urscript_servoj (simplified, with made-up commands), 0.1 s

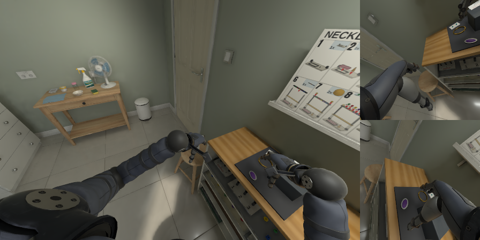R joints 16 15 -6 124 17 -92 7, 519 -202 946, 14 3 -99, 98 17 14, 96, tips 15 -12 123, 21 106 124, 4 106 125, -13 107 122, -28 104 102. L joints 29 26 -36 128 19 -92 35, 490 98 956, 13 -4 -99, -96 26 -14, 96, tips 15 12 123, 21 -106 124, 4 -106 125, -13 -107 122, -28 -104 102. Torso joints 713. Base. Head 23 39. Camera 129 34 1436, 71 31 -63, 40 -92 0
right: servoj([0.2796, 0.2572, -0.1065, 2.1677, 0.2932, -1.6072, 0.1158])
right: rq_move(0)
right: set_thumb([0.015, -0.012, 0.123])
right: set_index([0.021, 0.106, 0.124])
right: set_middle([0.004, 0.106, 0.125])
right: set_ring([-0.013, 0.107, 0.122])
right: set_little([-0.028, 0.104, 0.102])
left: servoj([0.5012, 0.4568, -0.6326, 2.2318, 0.3253, -1.6065, 0.6025])
left: rq_move(0)
left: set_thumb([0.015, 0.012, 0.123])
left: set_index([0.021, -0.106, 0.124])
left: set_middle([0.004, -0.106, 0.125])
left: set_ring([-0.013, -0.107, 0.122])
left: set_little([-0.028, -0.104, 0.102])
set_torso([0.713])
set_base([0.000, 0.000, 0.0000])
set_head([0.4088, 0.6780])

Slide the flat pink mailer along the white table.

right: servoj([0.2794, 0.2571, -0.1073, 2.1692, 0.2919, -1.6079, 0.1162])
left: servoj([0.5002, 0.4575, -0.6322, 2.2335, 0.3247, -1.6060, 0.6029])
set_base([0.000, 0.000, -0.1248])
